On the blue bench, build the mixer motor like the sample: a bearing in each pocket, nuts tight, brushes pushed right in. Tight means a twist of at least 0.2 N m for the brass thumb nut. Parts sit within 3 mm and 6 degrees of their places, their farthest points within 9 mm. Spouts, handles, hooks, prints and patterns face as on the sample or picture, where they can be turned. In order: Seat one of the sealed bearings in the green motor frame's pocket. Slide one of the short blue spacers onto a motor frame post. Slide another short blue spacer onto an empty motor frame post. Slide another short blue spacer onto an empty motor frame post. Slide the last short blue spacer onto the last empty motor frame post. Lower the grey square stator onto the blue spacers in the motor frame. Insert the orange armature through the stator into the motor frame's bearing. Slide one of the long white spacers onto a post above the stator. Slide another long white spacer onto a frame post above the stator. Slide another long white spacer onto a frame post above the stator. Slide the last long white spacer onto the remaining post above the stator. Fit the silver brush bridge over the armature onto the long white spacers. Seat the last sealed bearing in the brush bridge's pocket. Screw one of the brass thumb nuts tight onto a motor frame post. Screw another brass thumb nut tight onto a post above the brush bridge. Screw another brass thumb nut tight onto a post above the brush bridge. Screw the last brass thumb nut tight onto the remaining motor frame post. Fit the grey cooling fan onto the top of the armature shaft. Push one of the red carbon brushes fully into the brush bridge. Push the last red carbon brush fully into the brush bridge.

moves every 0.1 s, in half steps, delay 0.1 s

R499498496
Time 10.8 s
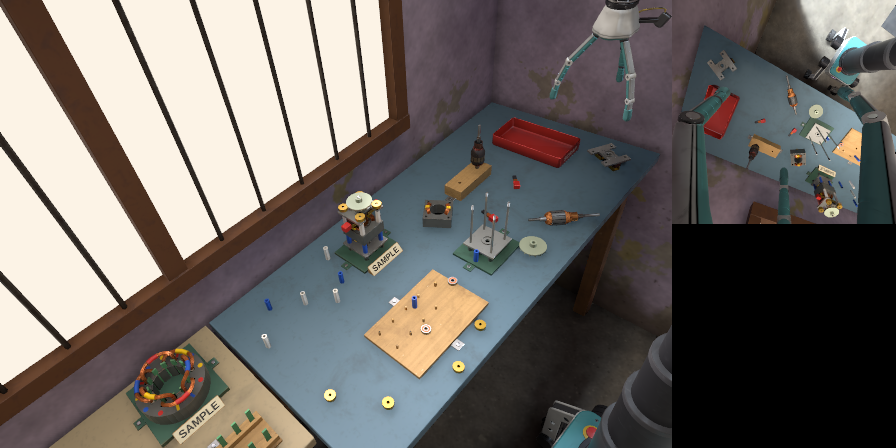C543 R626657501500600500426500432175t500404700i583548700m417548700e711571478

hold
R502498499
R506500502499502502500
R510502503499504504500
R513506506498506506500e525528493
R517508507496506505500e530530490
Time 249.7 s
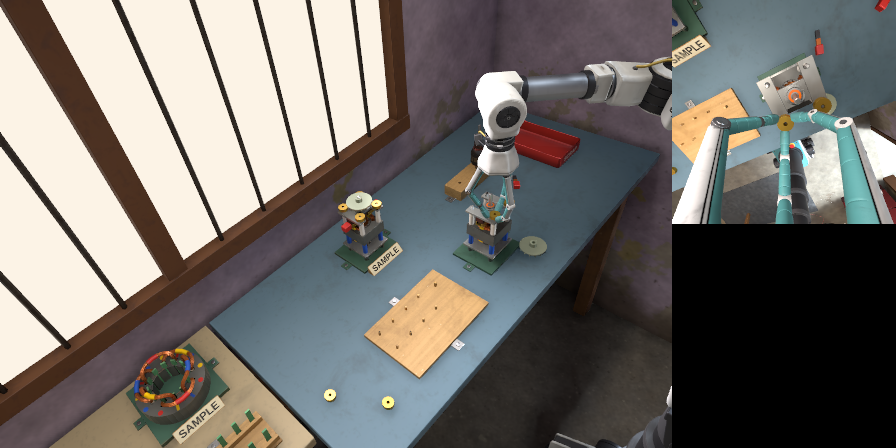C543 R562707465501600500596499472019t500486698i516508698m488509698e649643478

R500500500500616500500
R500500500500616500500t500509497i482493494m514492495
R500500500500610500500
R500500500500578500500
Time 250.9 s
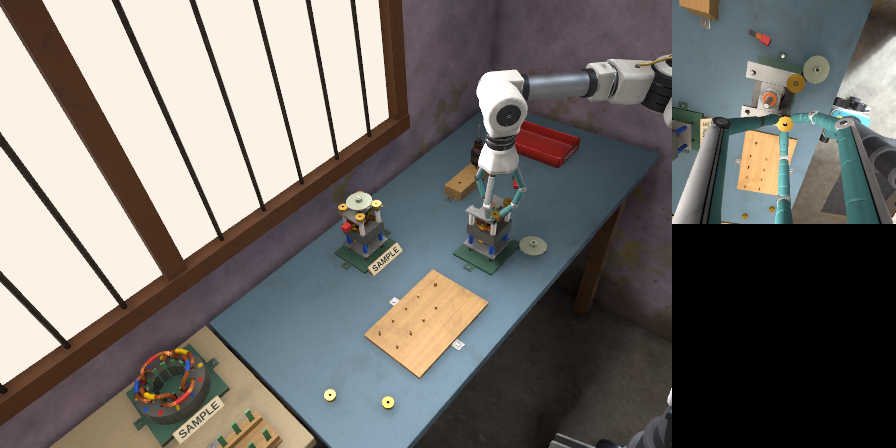C543 R563707466501600499553499415020t500485698i515510699m486508699e650642478

R477502501502412501500t500498500m500501500
R500500479499450502500
R522496454
R527494450
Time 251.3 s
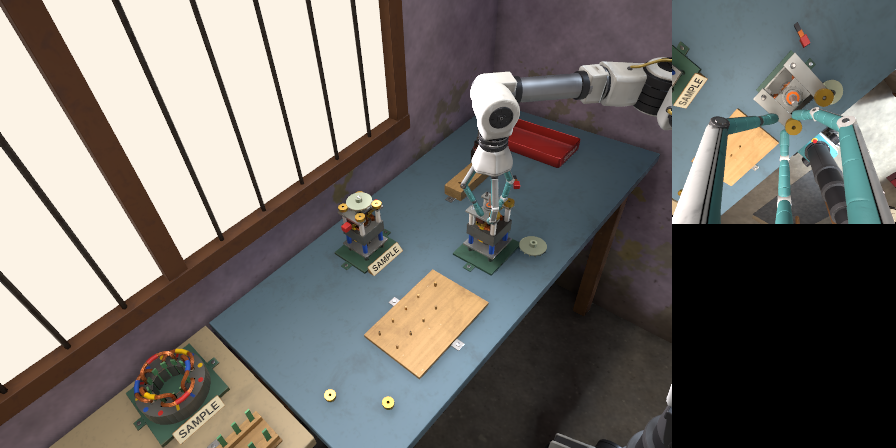C543 R560708466500600500585500448025t500484698i521508699m485510699e647643478

R526496474500500500500i492502499
R524496509i490501499
R529496538i496499500
R530498546t500504499i500499500
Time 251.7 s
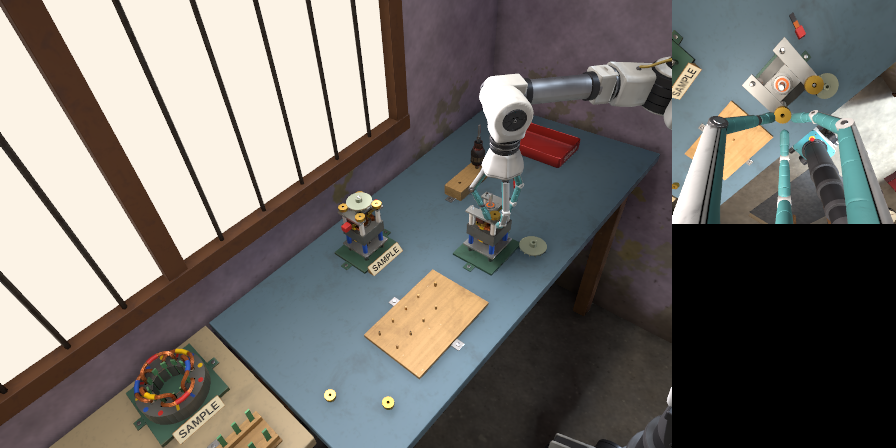C543 R564707462500600500586500449025t500479699i515510699m485510699e651643478

R511500534t500508498
R480498513t500509498
R449498502
R442498498t500499500m501496499
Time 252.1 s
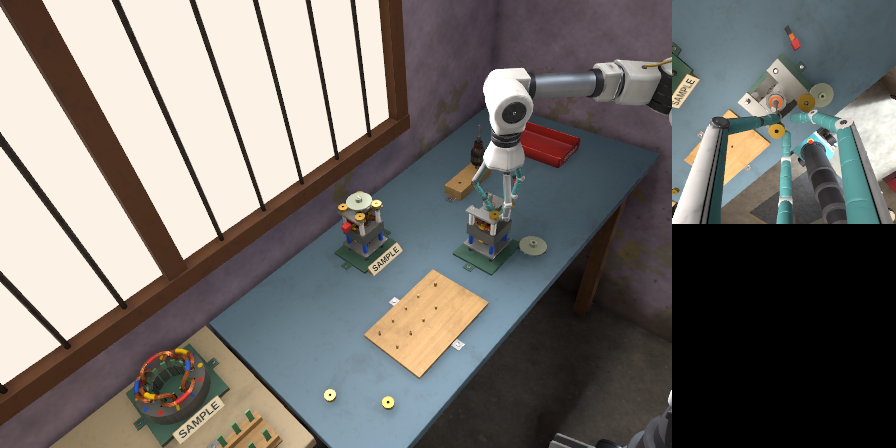C543 R565707468500600499586499449023t500486698i515509699m486516699e653643478

R465498485m502492499
R494498469m506488498e500494500
R520498454t500499500m506489497
R527496450m501495499
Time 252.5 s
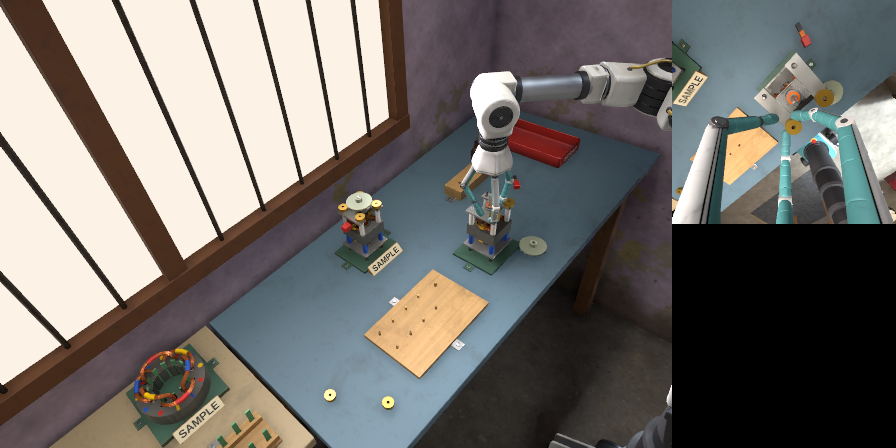C543 R560708466500600500586500449023t500484698i520506699m487510699e647643478

R529496473i494504499m499498500
R527498508i489502498m498503501
R529498538i494500499
R530500546t500503499i499501500
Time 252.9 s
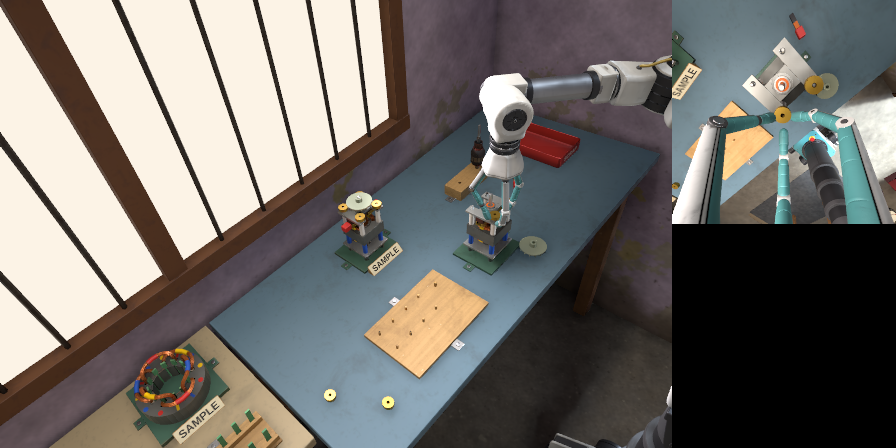C543 R564707462500600500586500449024t500479699i516509698m486508698e650642478

R511500534t500507498m500501500
R480498513t500501500i501500501m500499500
R451498502t500501500i495497499m505496499
R442498498t500497502i502501501m497497501
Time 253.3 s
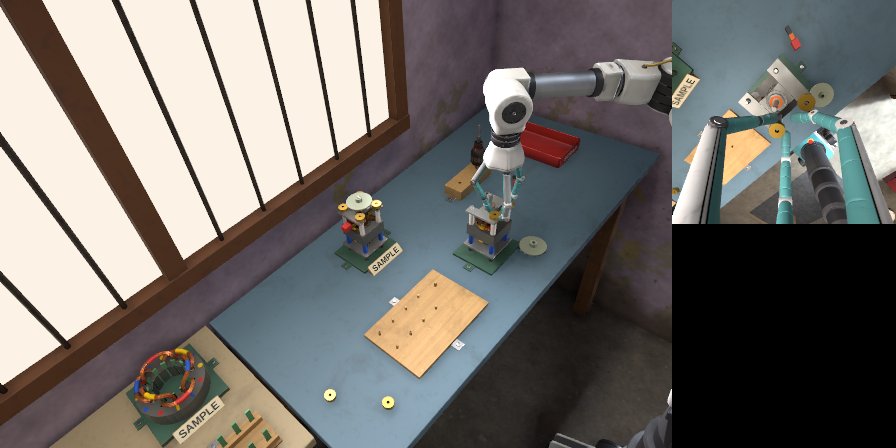C543 R565707468500600499586499449026t500481698i516509699m486515699e653643478

R465498485m496495500
R493498469m495485499
R518498453m500492499
R527496450m500497500
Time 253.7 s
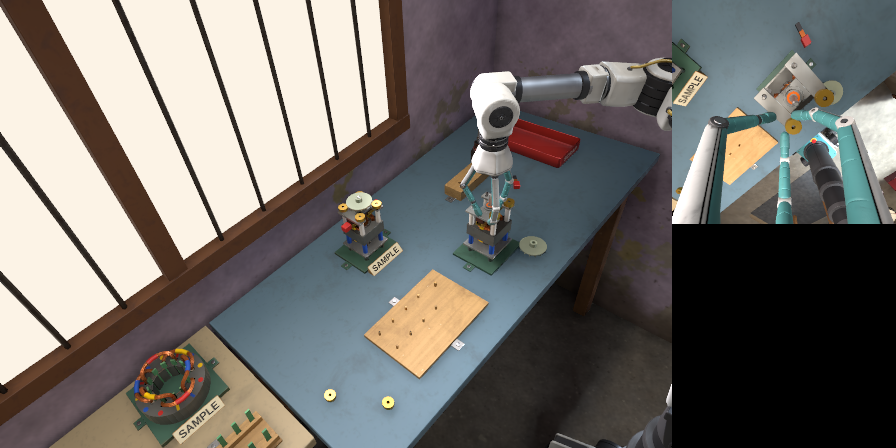C543 R560708466501600500586499449030t500480700i521506700m481510699e647643478

R528496475i495504500m501501500
R526496510i491503499
R529498538i497500499
R528498546
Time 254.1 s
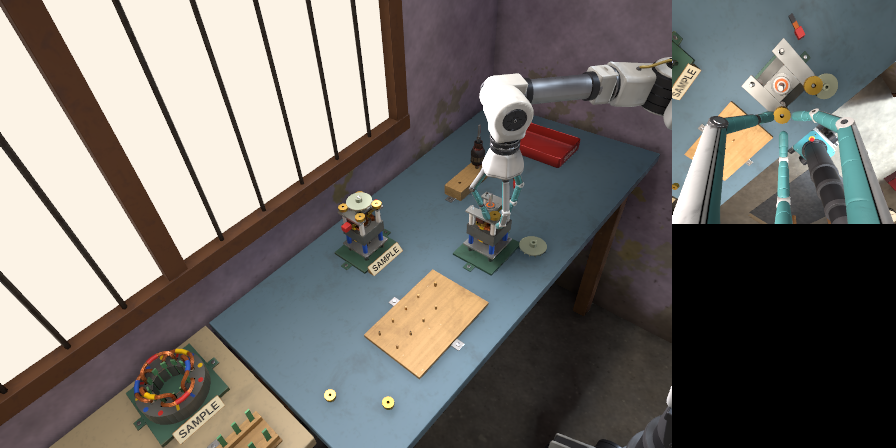C543 R564707463500600500586500449030t500477700i518511700m482510699e651643478

R507500531i501499500e513496500
R478498512t500505498
R449496502t500501499
R442498498
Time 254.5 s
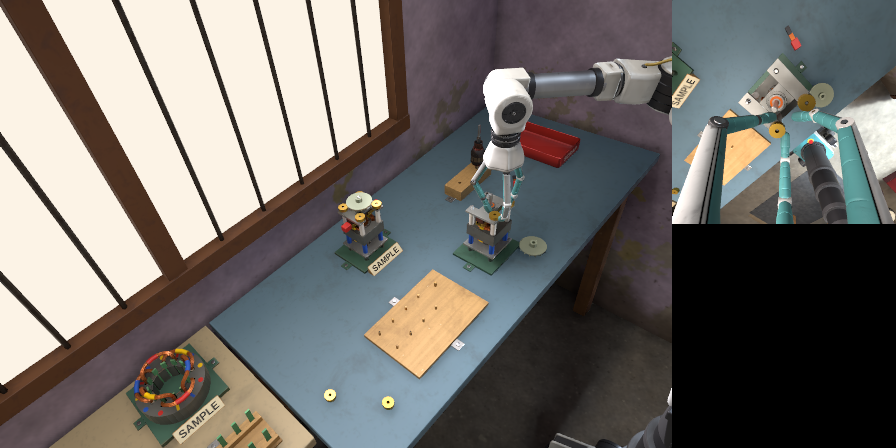C543 R565707468500600499586499449029t500481699i518510699m483515700e653643478

R467498484t500499501m500493500
R497498468m504490499
R523498450m502497499
R529496450i498502500m500499500
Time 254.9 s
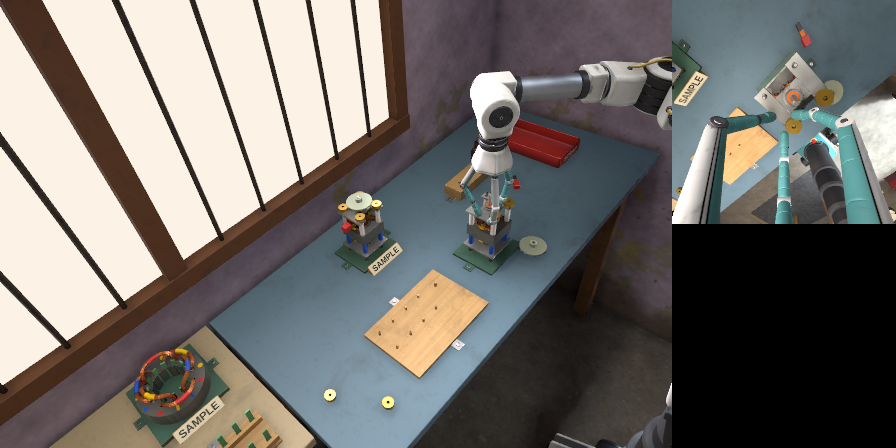C543 R560707466500600500586500449029t500480700i521506700m483510700e647642478

R528498475i494504500m500501500
R526498510i490503498
R529498538i497501499
R528498546i500501500
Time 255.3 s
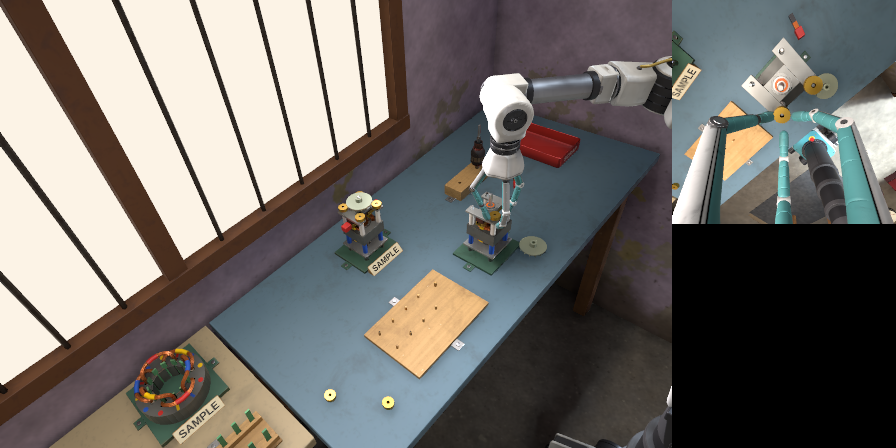C543 R564707463500600500586500449029t500477700i517510699m483510699e651643478

R507498533i501500500
R477498514t500505498
R449498502t500501499
R442498498m499497500
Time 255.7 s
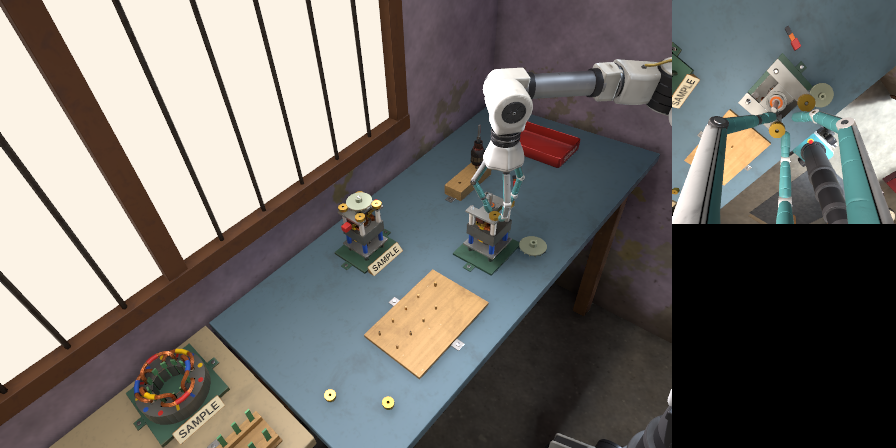C543 R565707468500600499586499449029t500480699i517511699m484516700e653643478

R465498483m499493500
R495498467m503490498
R520498452m502496499
R529496450m499498500
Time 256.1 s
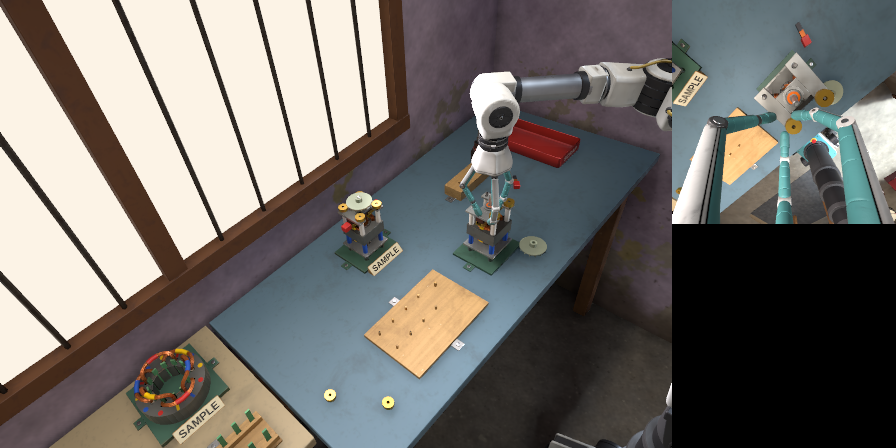C543 R560708466501600500586499449029t500480699i521507699m483511699e647643478

R528496475i494504500m499500500e529494500
R524496509i491502499e535494500
R529496538i498500500e542500500
R530500546t500501500
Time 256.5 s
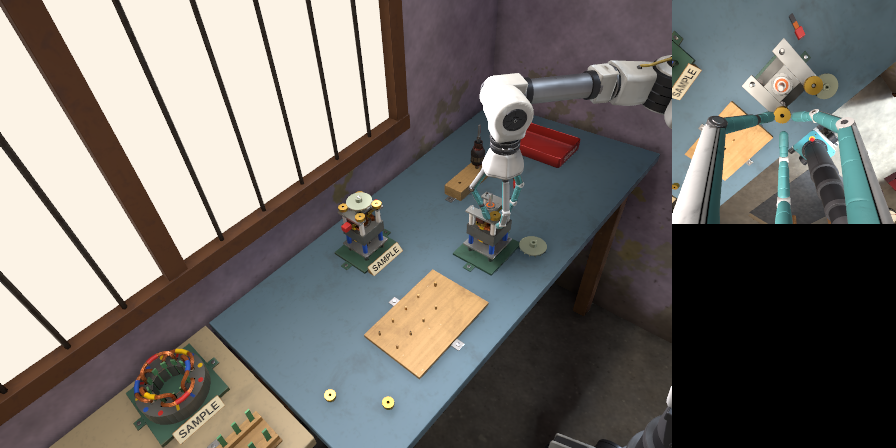C543 R564707463500600500586500449030t500477700i517511699m482510699e651642478

R509500532t500504500
R478498512t500505499
R448498501t500501500
R442498498
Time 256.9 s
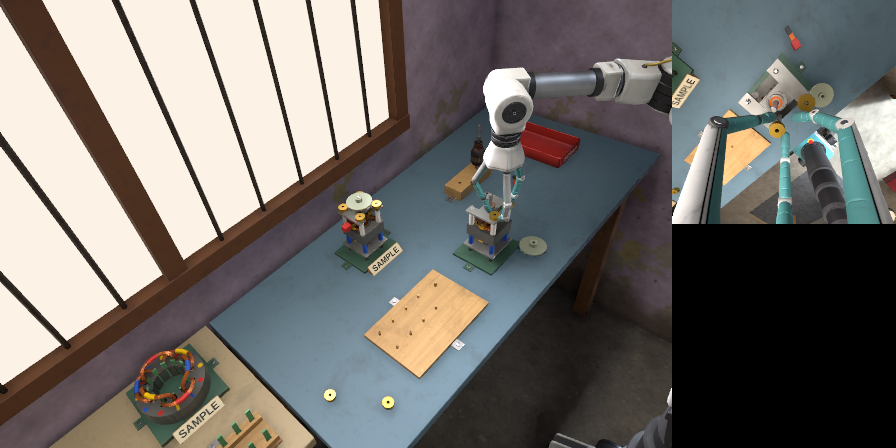C543 R565707468500600499586499449029t500480699i517511699m484515699e653643478

R465498483m500493500
R497498468m503490499
R523498450
R529496450m500499500
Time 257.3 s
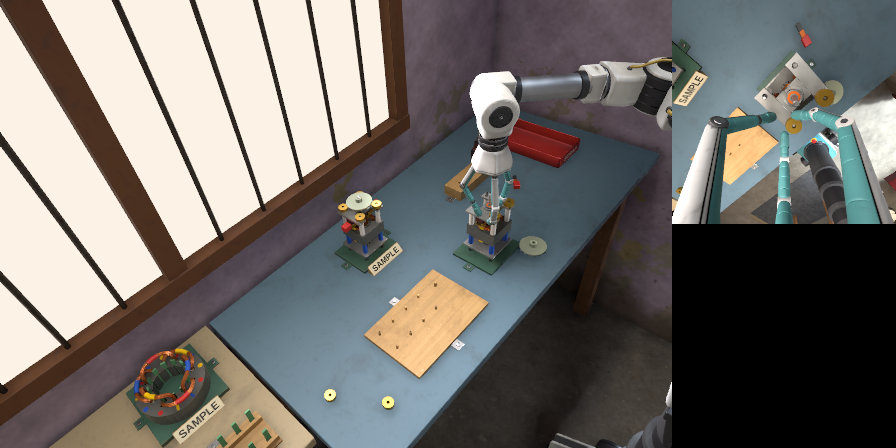C543 R560707466500600500586500449029t500480700i521506700m482510699e647643478

R528498475i494504499
R524498509i491503498m500501500
R529498538i498500500
R532498547
